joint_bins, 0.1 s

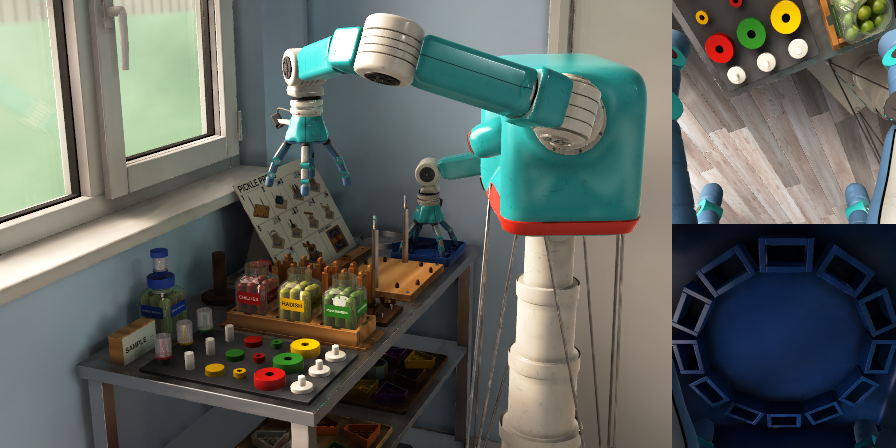R joints -22 50 9 94 52 -78 -123, 209 -595 23, -1 -1 -100, -40 92 0, 126, tips 0 -81 118, 82 0 118, 0 82 118, -82 0 118. L joints 106 41 -92 88 -69 79 -26, 479 104 369, 0 0 -100, 0 -100 0, 126, tips 0 73 123, 73 0 123, 0 -73 123, -73 0 123. Torso joints 493. Base. Camera 346 1711 732, 5 -96 -27, -100 -5 -1

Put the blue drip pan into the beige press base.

128 128 128 128 128 128 128 255 128 128 128 128 128 128 128 128 128 128 128 128 128 128 128 128 128 128 128 255 128 128 128 128 128 128 128 128 128 128 128 128 128 128 128 128
